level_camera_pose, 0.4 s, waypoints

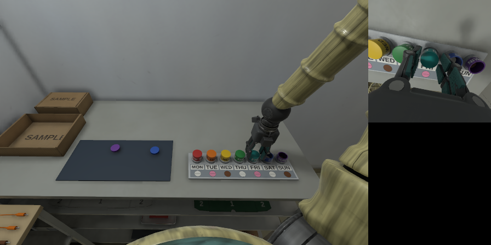R 304 574 442, -1 100 0, 99 0 -11, 47. Base. Head -24 42. Camera 638, 0 67 74, 100 0 0
R576644360499600500599500489047 B500500500 E500500

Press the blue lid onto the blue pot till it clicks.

R568636361 E501500
